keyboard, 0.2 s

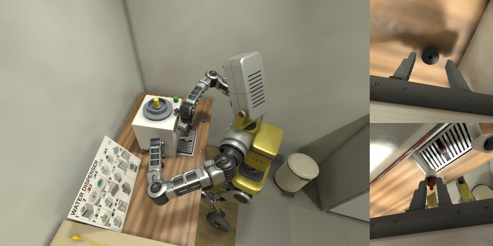R 0 868 662, 0 100 0, 54 0 84, 21. L -170 1020 546, 0 100 0, 19 0 98, 60. Base. Camera 1066, -1 76 65, 100 1 0

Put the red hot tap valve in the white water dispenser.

R> x3
